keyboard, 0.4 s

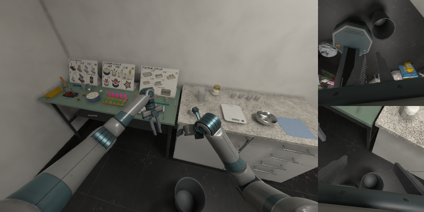R 182 584 409, -6 89 45, 99 0 12, 128. L -9 628 453, 24 88 -40, 86 0 51, 28. Base. Head -6 41. Camera 1633, 0 66 75, 100 0 0

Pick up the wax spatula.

B 18 25 -1.8
